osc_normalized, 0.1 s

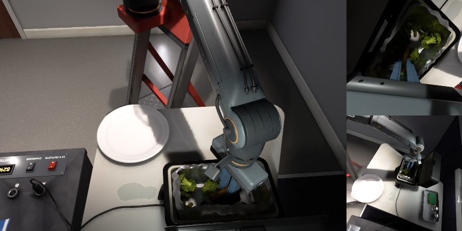R 236 745 97, 0 -1 -100, -3 -100 1, 17. Camera 504 909 728, -35 -54 -76, -84 55 0

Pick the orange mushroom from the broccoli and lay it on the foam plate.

[0.000, 0.000, 0.000, 0.000, 0.000, 0.000, 0.76]
